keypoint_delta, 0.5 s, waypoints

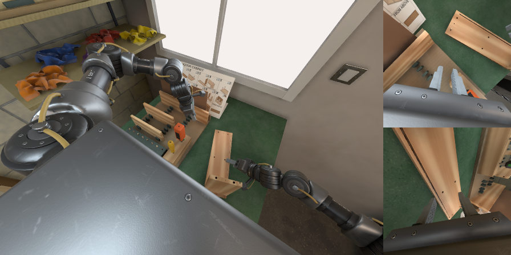R 219 682 234, -45 73 52, -75 -62 22, 54. L 14 564 465, 31 95 1, 1 0 -100, 22. Base. Head 34 55. Camera 763, 0 82 57, 100 0 0

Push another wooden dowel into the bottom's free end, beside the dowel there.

R500500500 L301495492496500495502500495 B500500500
